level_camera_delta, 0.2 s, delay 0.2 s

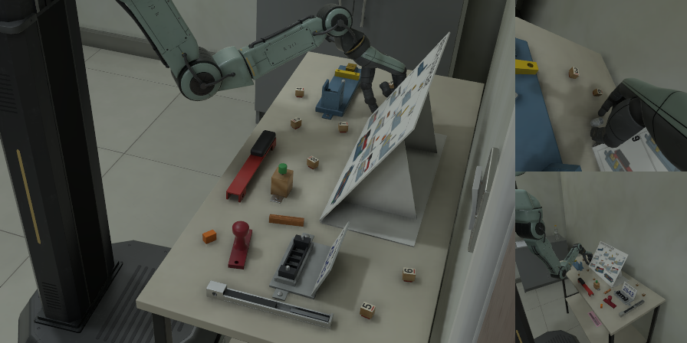R 331 884 1470, 11 96 -24, 97 -6 21, 15, tips 20 32 148, 20 80 150, 8 53 89, -13 48 80. Base. Camera 911, 1 60 80, 100 -2 0

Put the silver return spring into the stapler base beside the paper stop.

R500500500500500500490t500506500i501492500m500500500r500499499
